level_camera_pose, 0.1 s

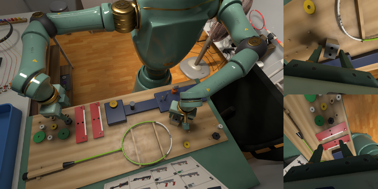R -300 541 220, 0 100 1, -10 0 100, 53. L 201 663 242, 0 100 0, -94 0 34, 56. Base. Camera 733, 3 87 49, 100 -3 0
R425635305500600501490500600053 L550666310500600500406500534056 B500500500

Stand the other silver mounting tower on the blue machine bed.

L550670310500600500406500534056
